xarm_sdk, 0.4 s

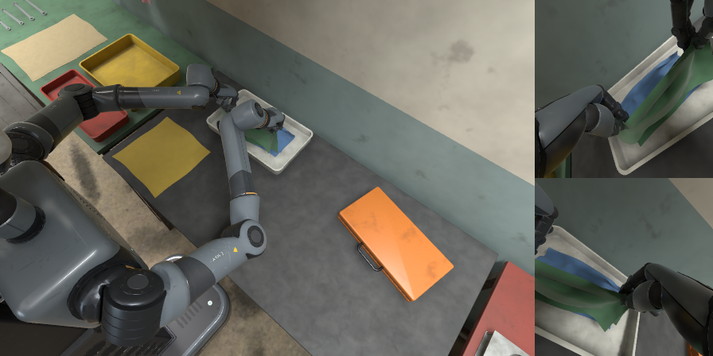R 690 6 117, 2 -1 -100, 100 1 2, 0, tips 14 54 121, 25 63 126, 6 70 122, -14 43 56. L 663 189 97, -15 -1 -99, -99 0 15, 0, tips 9 -53 120, 24 -52 125, 6 -71 122, -14 -43 56. Base. Camera 194 -430 977, 36 32 -88, 67 -74 0
right.set_servo_cartesian([689.7, 5.7, 117.1, 179.1, 0.7, 90.8])
right.set_gripper_position(0)
right.move_thumb(14.2, 54.4, 120.6)
right.move_index(24.9, 62.8, 125.7)
right.move_middle(5.6, 70.1, 122.4)
right.move_ring(-13.5, 42.6, 56.2)
left.set_servo_cartesian([662.8, 189.0, 97.3, 171.5, -0.3, -89.7])
left.set_gripper_position(0)
left.move_thumb(9.2, -52.6, 119.7)
left.move_index(23.9, -52.4, 125.5)
left.move_middle(5.6, -70.6, 121.8)
left.move_ring(-13.6, -42.7, 56.3)
base.move(0.0, 0.0, 0.0)

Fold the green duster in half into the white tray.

right.set_servo_cartesian([679.6, 5.8, 131.7, 180.7, 0.6, 90.6])
right.move_thumb(21.1, 76.5, 108.5)
right.move_index(23.0, 42.4, 118.3)
right.move_middle(5.6, 64.6, 120.7)
right.move_ring(-13.4, 42.6, 56.1)
left.set_servo_cartesian([656.3, 190.1, 114.9, 172.0, -0.4, -89.7])
left.move_thumb(20.6, -76.4, 106.6)
left.move_index(22.1, -30.2, 115.0)
left.move_middle(5.6, -69.7, 121.4)
left.move_ring(-13.4, -42.6, 56.5)
